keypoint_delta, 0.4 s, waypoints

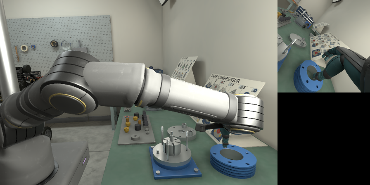R 254 238 460, 16 91 37, 38 -41 83, 56, tips 13 5 105, 20 74 105, 5 73 105. Base. Camera 368, -1 20 98, 100 4 0

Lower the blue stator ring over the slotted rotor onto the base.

R516556485515496517518490502t500501499i500497500m500498500 B500500500
